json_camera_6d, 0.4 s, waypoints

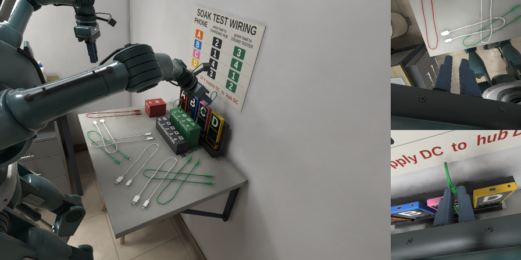R 52 -122 900, 56 39 73, 51 53 -68, 9. L -391 -275 850, -7 83 56, 9 56 -82, 13. Base. Camera 606, 14 -82 -55
{"right": {"position": [0.052, -0.122, 0.900], "rotation": [0.652, -0.751, -0.100, 0.509, 0.532, -0.677], "gripper": 0.009}, "left": {"position": [-0.391, -0.275, 0.850], "rotation": [0.994, 0.005, 0.111, 0.089, 0.561, -0.823], "gripper": 0.013}, "base": [0.000, 0.000, 0.000]}

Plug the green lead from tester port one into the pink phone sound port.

{"right": {"position": [0.054, -0.121, 0.903], "rotation": [0.653, -0.751, -0.099, 0.508, 0.532, -0.677], "gripper": 0.000}, "left": {"position": [-0.392, -0.276, 0.850], "rotation": [0.994, -0.001, 0.108, 0.090, 0.560, -0.824], "gripper": 0.013}, "base": [0.000, 0.000, 0.000]}
